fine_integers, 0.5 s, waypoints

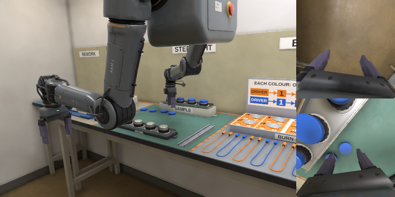R 465 -635 67, 0 1 -100, -74 68 1, 67. L 500 200 132, 0 0 -100, 0 100 0, 94. Base. Camera -315 687 450, 58 -79 -21, -81 -58 -6
46507,-63497,6738,-12659,28747,91,6690,49978,19972,13208,-1,31415,6,9400,0,0,0

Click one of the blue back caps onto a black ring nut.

46517,-63536,1399,-12584,28779,34,6690,49993,19955,13214,1,31416,3,9400,-1,-5,-2
